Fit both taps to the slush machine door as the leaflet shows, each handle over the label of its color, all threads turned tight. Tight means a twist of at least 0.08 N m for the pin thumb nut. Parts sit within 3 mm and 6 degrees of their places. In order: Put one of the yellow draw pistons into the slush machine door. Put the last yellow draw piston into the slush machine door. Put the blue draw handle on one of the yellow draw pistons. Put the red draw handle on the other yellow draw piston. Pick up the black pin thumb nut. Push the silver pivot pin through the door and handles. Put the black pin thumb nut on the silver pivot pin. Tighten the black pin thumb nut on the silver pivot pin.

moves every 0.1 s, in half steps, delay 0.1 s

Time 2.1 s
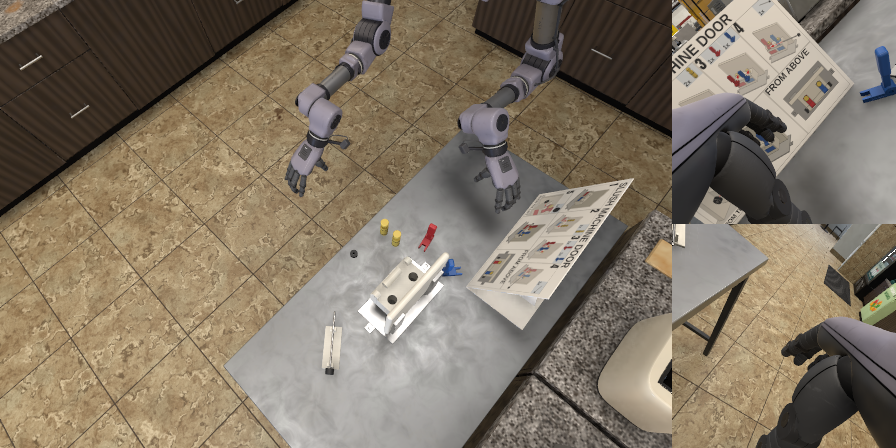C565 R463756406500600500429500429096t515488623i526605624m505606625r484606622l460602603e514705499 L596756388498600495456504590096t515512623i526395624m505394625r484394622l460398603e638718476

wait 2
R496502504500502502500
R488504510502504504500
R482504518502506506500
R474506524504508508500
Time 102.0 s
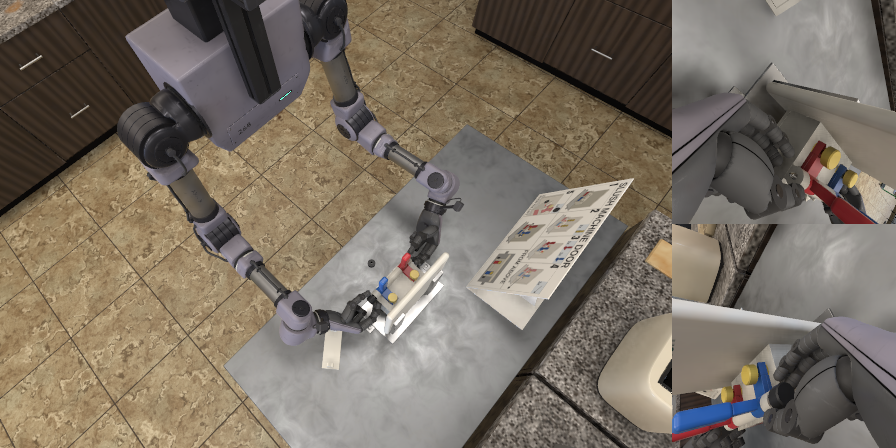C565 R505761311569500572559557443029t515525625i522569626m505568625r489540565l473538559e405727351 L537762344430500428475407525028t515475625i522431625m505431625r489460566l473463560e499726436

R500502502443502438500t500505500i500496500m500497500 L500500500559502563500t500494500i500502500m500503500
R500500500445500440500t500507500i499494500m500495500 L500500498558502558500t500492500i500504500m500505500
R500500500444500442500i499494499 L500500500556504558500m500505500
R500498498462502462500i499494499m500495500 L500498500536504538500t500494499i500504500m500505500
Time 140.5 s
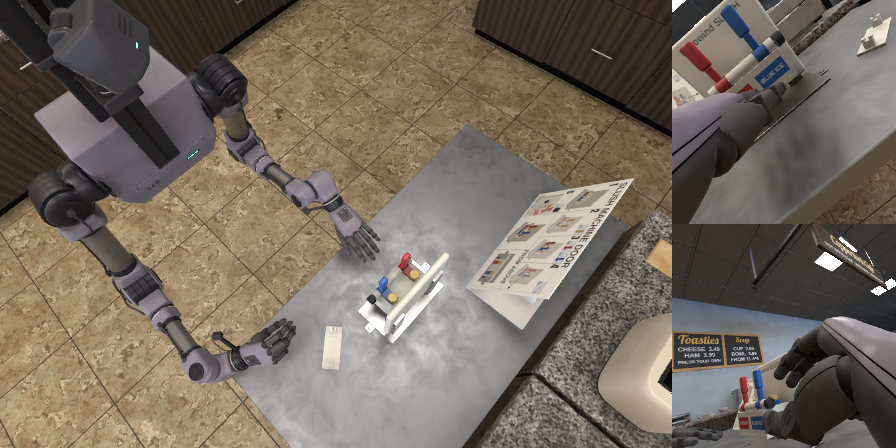C565 R449758295571518568554424465034t515522625i523571626m505572626r489540566l473538559e343754324 L493786363520595474443533575029t556396574i530357597m505347602r480355598l456378585e405756442

R556518506442496472500 L518538474490500494500
R556516506444496472500 L516534476492500494500
R552516504448496476500 L512526482494500496500
R548514504454496480500 L506516490
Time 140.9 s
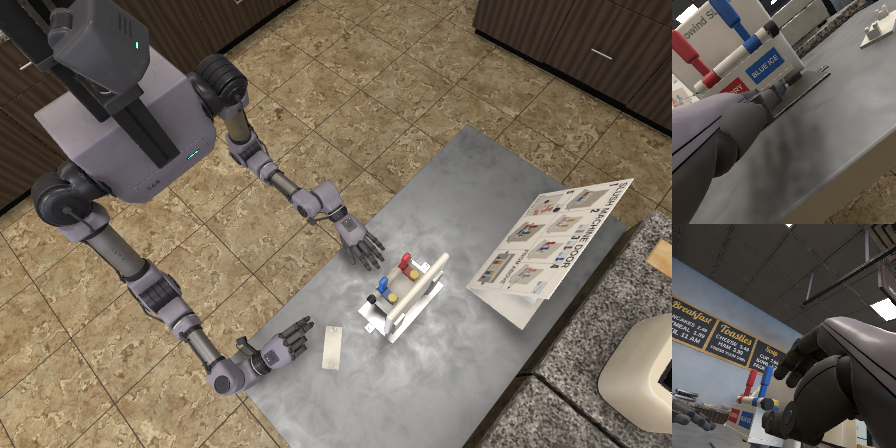C565 R461762296574530560536407502034t515522625i523571626m505572626r489540566l473538559e360749317 L497794357524592469444540573029t556396574i530357597m505347602r480355598l456378585e407757438

R546514504462496482500
R542514504470498486500
R536512502476500490500
R530510502482500492500
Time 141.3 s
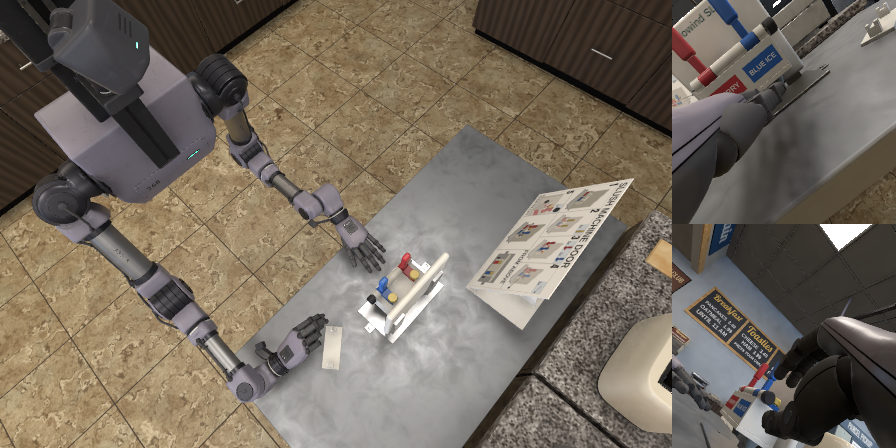C565 R471766297577535553523407528034t515522625i523571626m505572626r489540566l473538559e374740311 L497795356524591468444540573029t556396574i530357597m505347602r480355598l456378585e408757437

R522508502488498494500
R512504502
R504500500498500500500
hold
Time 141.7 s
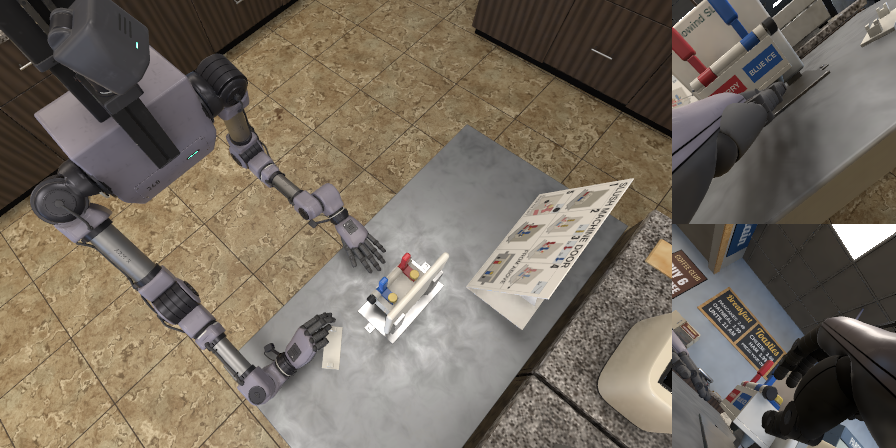C565 R475767297578536551519408535034t515522625i523571626m505572626r489540566l473538559e381733307 L497795356524591468444540573029t556396574i530357597m505347602r480355598l456378585e408757437

hold
hold
hold
R502500500
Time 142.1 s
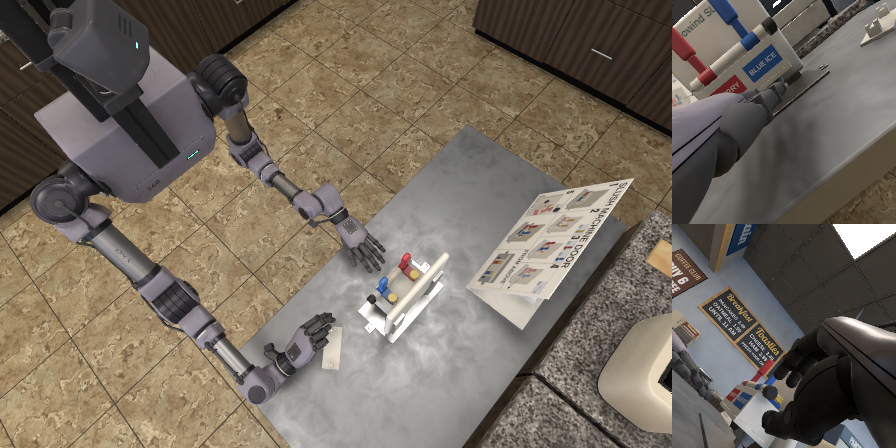C565 R475767297578536551519408535034t515522625i523571626m505572626r489540566l473538559e381734307 L497795356524591468444540573029t556396574i530357597m505347602r480355598l456378585e408757438

L502500500
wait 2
R500500500
hold
R490494498 L492496512
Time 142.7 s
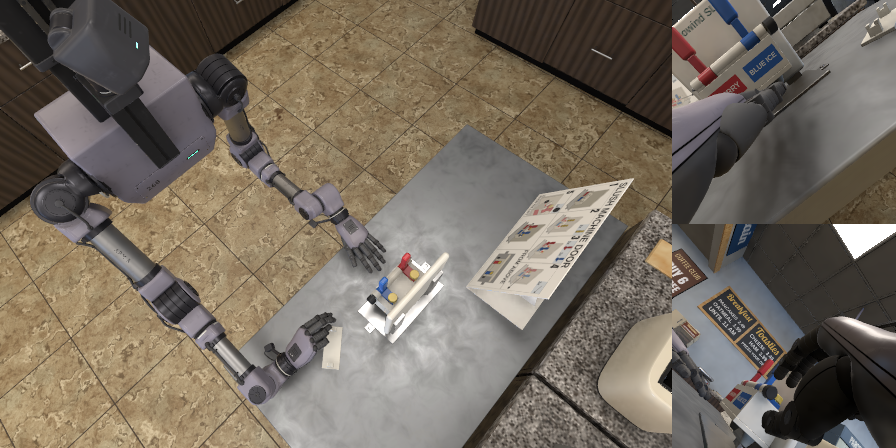C565 R475767297578536551519408535034t515522625i523571626m505572626r489540566l473538559e382733307 L497795356524592468444540573029t556396574i530357597m505347602r480355598l456378585e408757438

R472482496 L480490532
R448470496 L466486552
R434462495 L457480564
R426462491500502504500 L457476570506502502500
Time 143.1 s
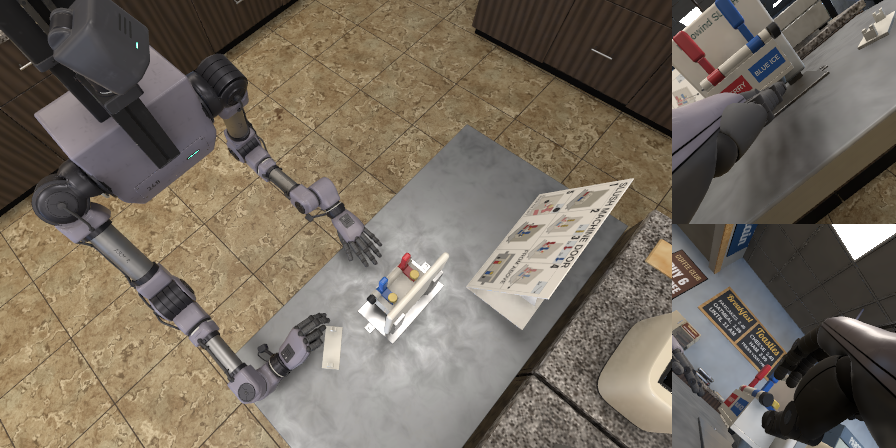C565 R470763296578536551520408535034t515522625i523571626m505572626r489540566l473538559e373741311 L493793363524591468444540573029t556396574i530357597m505347602r480355598l456378585e404755444

R424468489500502510500 L463474570512506506500
R422478487502504516500 L473472562520510510500
R422492483504506524500 L486472552530516514500
R414504477504510532500 L496472546538520520500
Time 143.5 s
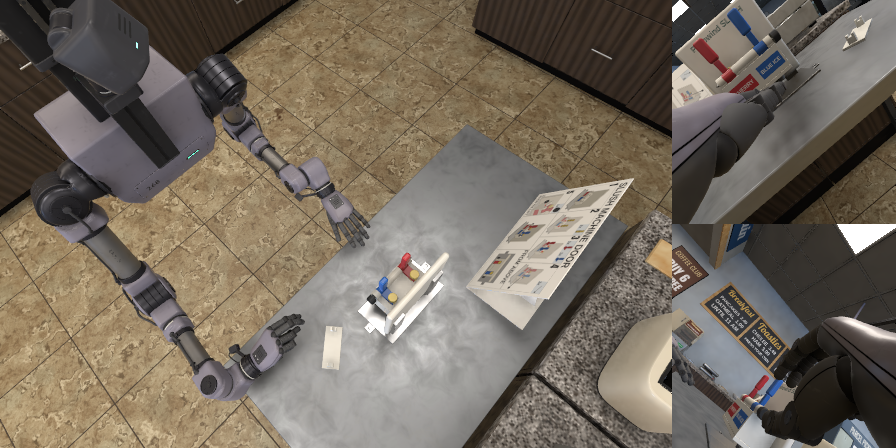C565 R453756294576543549528410535034t515522625i523571626m505572626r489540566l473538559e355749315 L485787378519595475446532578029t556396574i530357597m505347602r480355598l456378585e402750461

R408512473504512540500 L500470544542522522500
R406516471504512544500 L500470542542522522500
R402516471504512546500 L500472542544522522500
R400518469504512548500 L500472542544522522500
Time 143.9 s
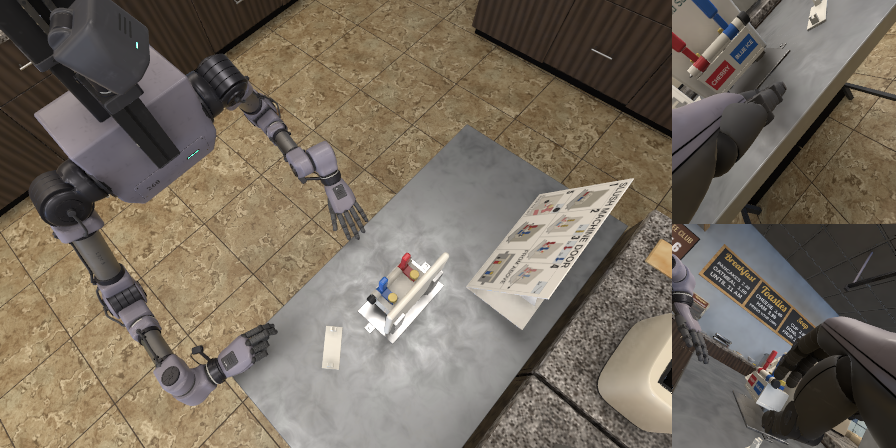C565 R433759289565562544555422529034t515522625i523571626m505572626r489540566l473538559e332750314 L483781389503600502457499590029t556396574i530357597m505347602r480355598l456378585e422746471

R402518469504512546500 L500474540540520520500
R402520469502512548500 L502476536536518518500
R404520469502512548500 L500482528530514516500
R404520469504512546500 L500488520522510512500
